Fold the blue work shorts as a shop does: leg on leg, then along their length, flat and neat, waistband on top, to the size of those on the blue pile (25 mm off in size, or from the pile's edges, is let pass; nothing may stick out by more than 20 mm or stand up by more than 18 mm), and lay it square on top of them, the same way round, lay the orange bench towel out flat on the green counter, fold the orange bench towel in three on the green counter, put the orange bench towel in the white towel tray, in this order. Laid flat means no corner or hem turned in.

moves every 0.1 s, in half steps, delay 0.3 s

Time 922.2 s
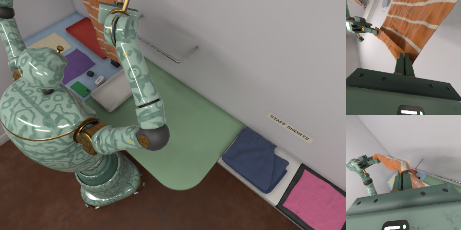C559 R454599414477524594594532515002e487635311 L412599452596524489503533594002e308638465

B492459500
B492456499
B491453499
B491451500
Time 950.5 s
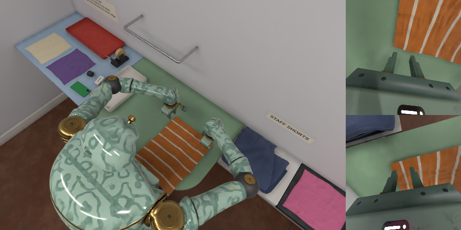C559 R548767364503600504434505425034e567696295 L498767408503600504434505425034e424700415

B506500500
hold
hold
R496500499 L501500493
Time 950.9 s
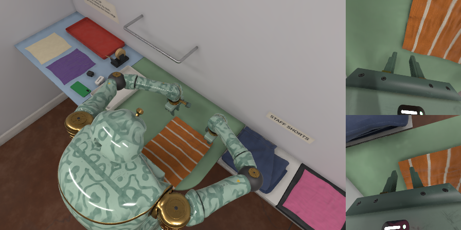C559 R551767369503600504434505425034e570696298 L501767413503600504434505425034e428700419

R493502502499500501500 L504504487499500501500
R489506503 L503506481
R486510503499500501500 L503508476499500501500
R483512504497500503500 L504512471497500503500
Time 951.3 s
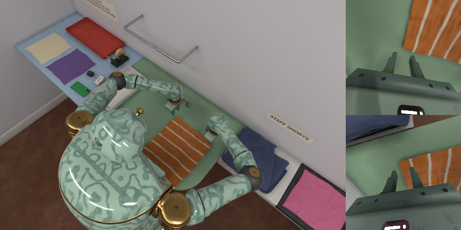C559 R551767369503600504434505425034e569696299 L502767412503600504434505425034e428700419

R483516504496500502500 L507518471496500502500
R486520503496500502500 L506520476496500502500
R489520503497500503500 L505522480497500503500
R490522502 L505524486
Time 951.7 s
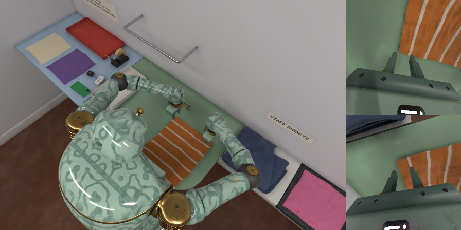C559 R548769370501600502434502425034e568698302 L503769407501600502434502425034e431702418

R493526502 L504526490
R494526500 L501526493
R497524500 L500522494
R497520500 L501518496
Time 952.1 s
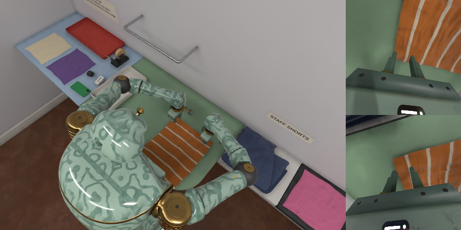C559 R546775371500600500434500425034e566701304 L504775403500600500434500424034e433705416

R499512499 L501514499
R499506499
hold
hold
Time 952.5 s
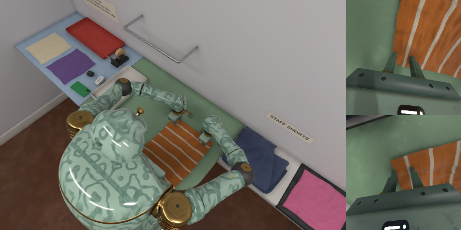C559 R545780371500600500434500425034e565704304 L504780402500600500434500425034e434708415

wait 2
R500500500 L499502499
R500502500
R500504500 L500502500
L500502500
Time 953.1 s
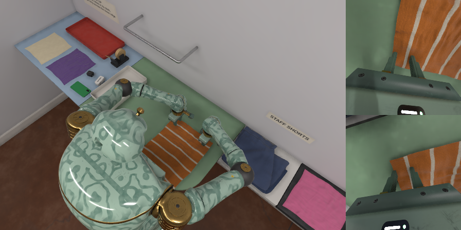C559 R545780371500600500434500425034e565704304 L504780402500600500434500425034e434708414

R499502499 L499502499
R499502499 L499502499
R499502499 L500502500
R500502500
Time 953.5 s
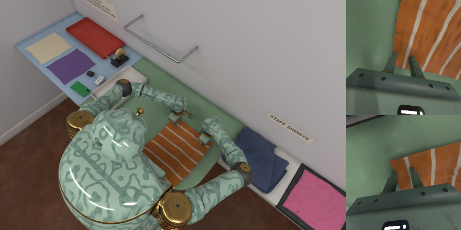C559 R545781371500600500434500425034e565705304 L504781402500600500434500425034e434708414

hold
L499500499
hold
hold
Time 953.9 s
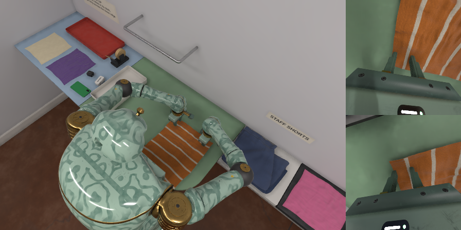C559 R545781371500600501434500425034e565705304 L504781402500600500434500425034e434709414

hold
L500500500
L500502500
hold
L500502500
L500502500
hold
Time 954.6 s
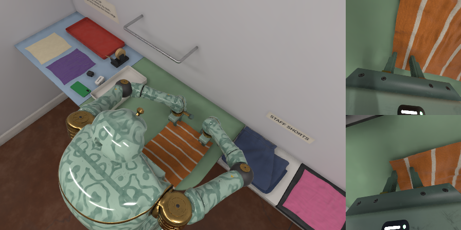C559 R545781371500600501434500425034e565705304 L504782402500600500434500425034e434709414

R500502500 L499502499
L500502500
R503502503 L502502504
R507502507 L506502508
R509502511 L509502511
R511502515 L512502514
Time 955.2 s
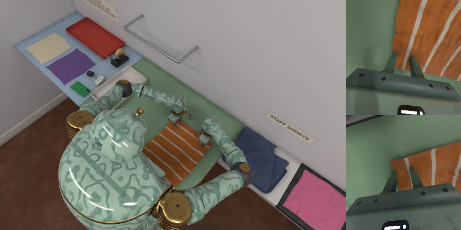C559 R545781371500600501434501425034e564705304 L504782402500600500434501425034e434709414

R512502516 L514502518
R514502518 L512502519
R515502516 L514502518
R514502518 L515502519
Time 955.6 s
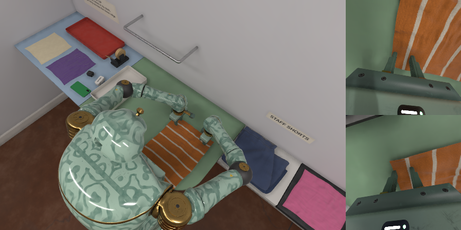C559 R547781374500600500434500425034e563705306 L507782405500600500434500425034e436709413

R515502519 L515502519
R515502519 L515502519
R515502519 L514502518
R514502518 L512502519499500501500
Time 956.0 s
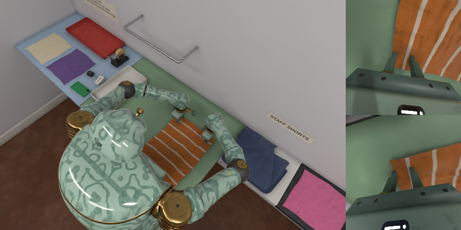C559 R550781378500600500434500425034e561706309 L510782409500600500434500425034e439709412

R514502518 L514502518
R515502519 L515502519
R516502518 L515502519
R514502518 L514502518
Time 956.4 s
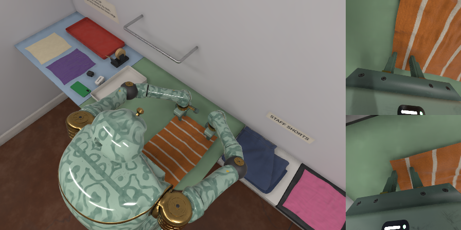C559 R553781381500600500434500425034e559706312 L513782413500600500434500425034e443709410

R514502518 L514502518
R515502519 L515502519
R516502518 L515502519
R514502518 L514502518
